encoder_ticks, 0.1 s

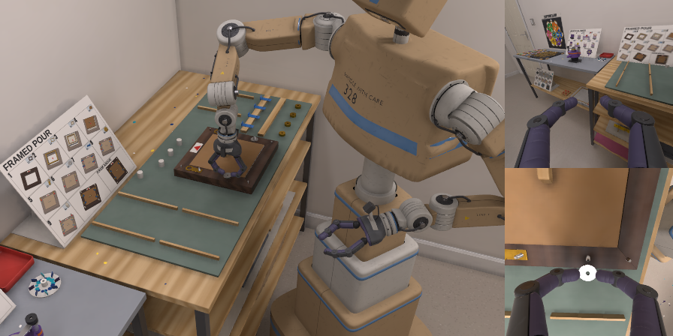R joints 83 42 -113 98 -63 -10 15, 358 -312 861, 0 0 -100, -64 77 0, 20, tips 0 -20 130, 0 17 131. L joints -34 27 -27 130 16 -14 95, 331 180 969, 91 -33 -27, -34 -94 0, 34, tips 0 25 146, 0 -25 146. Torso joints 590. Base. Camera 969 905 1937, -40 -69 -61, -87 50 1
2989,2525,764,3162,1334,1937,2219,20,0,-20,130,0,17,131,1660,2352,1736,3530,2233,1883,3125,34,0,25,146,0,-25,146,590,0,0,2048

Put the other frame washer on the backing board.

2986,2530,763,3166,1337,1934,2217,6,0,-6,122,0,-3,119,1660,2352,1736,3530,2233,1883,3124,34,0,25,146,0,-25,146,590,0,0,2048
